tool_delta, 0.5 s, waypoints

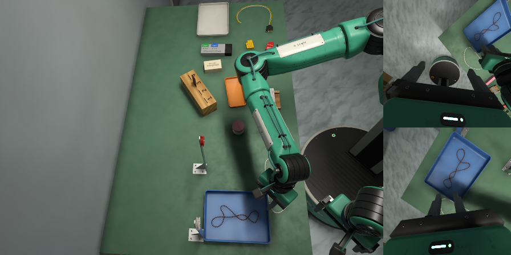R 130 946 208, -24 95 -20, -65 0 76, 30. L 278 791 106, 0 100 0, -60 0 80, 110. Camera 1090, -10 88 46, 99 11 0

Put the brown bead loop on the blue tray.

done
